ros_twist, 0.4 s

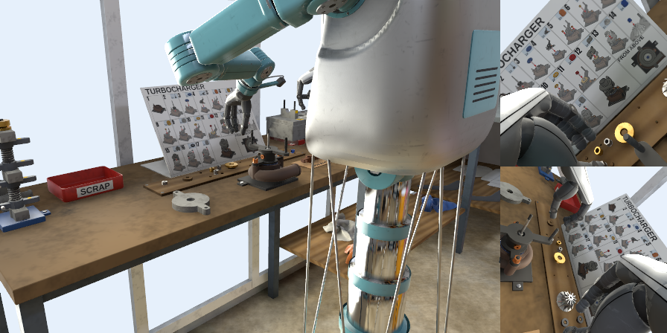R 404 -216 202, 0 0 -100, 71 70 0, 11, tips 15 29 124, 15 65 125, 6 44 75. L 472 35 151, 0 1 -100, -100 6 0, 24, tips 15 -27 124, 24 -66 125, 7 -67 125. Base. Camera -413 838 406, 69 -66 -30, -69 -72 0

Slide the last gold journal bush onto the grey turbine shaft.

right_twist: {linear: {x: 0.000, y: 0.000, z: 0.000}, angular: {x: 0.00, y: 0.00, z: 0.00}}
right_gripper: {position: 0.011}
right_thumb: {thumb_x: 0.000, thumb_y: 0.000, thumb_z: 0.000}
right_index: {index_x: 0.000, index_y: 0.000, index_z: 0.000}
right_middle: {middle_x: 0.000, middle_y: 0.000, middle_z: 0.000}
left_twist: {linear: {x: 0.121, y: 0.057, z: -0.094}, angular: {x: -0.01, y: 0.01, z: 1.02}}
left_gripper: {position: 0.024}
left_thumb: {thumb_x: 0.000, thumb_y: 0.000, thumb_z: 0.000}
left_index: {index_x: 0.000, index_y: 0.000, index_z: 0.000}
left_middle: {middle_x: 0.000, middle_y: 0.000, middle_z: 0.000}
cmd_vel: {linear: {x: 0.000, y: 0.000}, angular: {z: 0.000}}
